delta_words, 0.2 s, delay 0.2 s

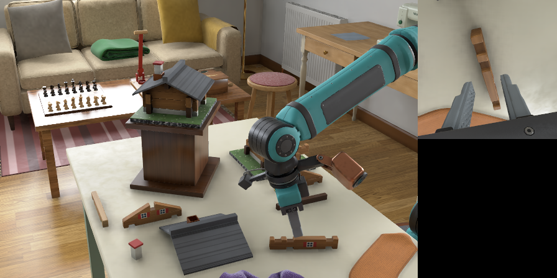R 197 651 934, 28 96 1, -2 -1 100, 36. Base. Camera 713, 0 42 91, 100 0 0

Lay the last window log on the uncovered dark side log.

R right 12 down 22 away 2 tipaway 0 B500500500
